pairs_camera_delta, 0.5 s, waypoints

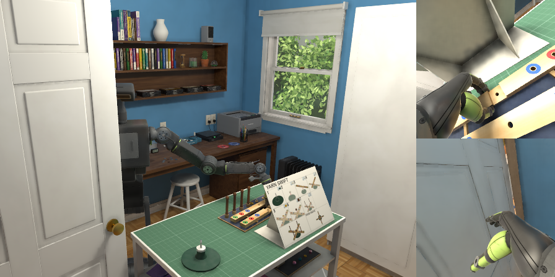R -655 -23 1336, 66 64 -39, -47 -6 -88, 96, tips 15 -12 123, 21 106 124, 4 106 125, -13 107 122, -28 104 102. L 351 384 1791, -3 96 27, -70 -21 69, 29, tips 15 -23 124, 22 -68 125, 5 -68 125, -10 -40 61, -21 -40 55. Base. Camera 886, 1 -96 -27

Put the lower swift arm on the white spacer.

R: position x=+0 y=+0 z=+0 | L: position x=-45 y=-27 z=-45 rotation rx=-1.5 ry=+2.0 rz=+1.5 grip=-15 thumb thumb_x=+5 thumb_y=-45 thumb_z=-21 index index_x=-2 index_y=+23 index_z=-9 middle middle_x=+0 middle_y=+23 middle_z=-11 ring ring_x=+0 ring_y=+0 ring_z=-3 little little_x=+0 little_y=-1 little_z=-3 | base forward=+0 left=+0 turn_left=+0.0
